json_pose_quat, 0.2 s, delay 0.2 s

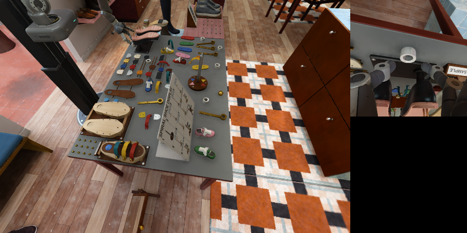R 417 410 65, 50 1 -87, -2 100 0, 54, tips 0 -40 176, 30 125 156, 0 38 178, -30 125 156. Base. Camera 863 -1022 858, -1 55 -84, 100 -1 -1
{"arm": {"position": [0.417, 0.410, 0.065], "rotation": [0.259, -0.010, 0.966, 0.001], "gripper": 0.054, "thumb": [0.000, -0.040, 0.176], "index": [0.030, 0.125, 0.156], "middle": [0.000, 0.038, 0.178], "ring": [-0.030, 0.125, 0.156]}, "base": [0.000, 0.000, 0.000]}

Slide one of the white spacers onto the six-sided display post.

{"arm": {"position": [0.431, 0.409, 0.036], "rotation": [0.259, -0.009, 0.966, 0.005], "gripper": 0.055}}
